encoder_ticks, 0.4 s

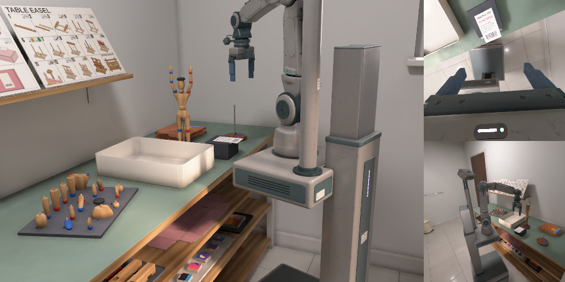R joints 17 -4 -3 114 0 70 -20, 394 -123 353, 0 0 -100, 0 -100 0, 110. Torso joints 481. Base. Camera -674 1211 564, 66 -70 -27, -73 -68 -3
2242,2007,2015,3345,2045,2841,1821,110,481,0,0,2048

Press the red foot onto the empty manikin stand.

2243,2006,2014,3345,2046,2840,1820,110,481,42,3,2156
